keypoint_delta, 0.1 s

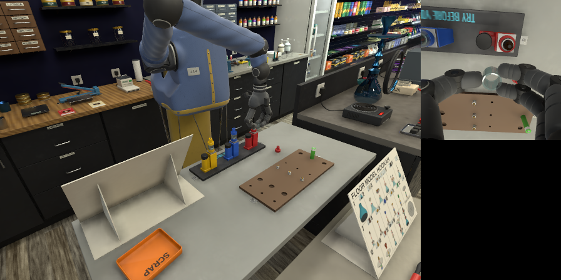R 202 490 1015, -1 100 0, 78 0 63, 18, tips 0 -22 158, 15 18 160, -15 19 160. Base. Camera 640, -3 48 88, 100 5 0

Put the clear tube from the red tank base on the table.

R510516453504501502497500497t500502499i500499499m500498499 B500500500
